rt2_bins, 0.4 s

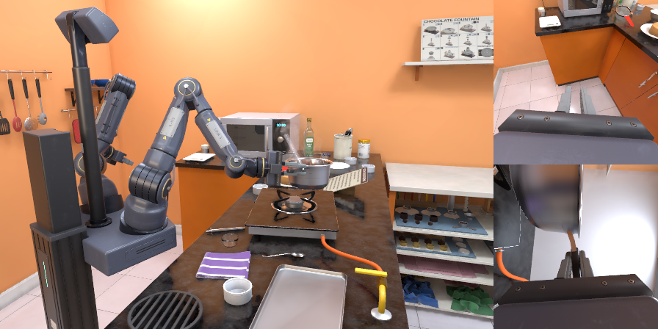R 415 -555 1125, 71 -70 -9, 17 5 98, 14. L 346 398 1024, 83 11 -54, 8 -99 -7, 16. Base. Camera -585 -1184 1430, 73 64 -24, 65 -76 -1

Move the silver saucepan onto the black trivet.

0 78 109 144 129 129 70 255 128 128 128 128 128 128 217 128 128 128
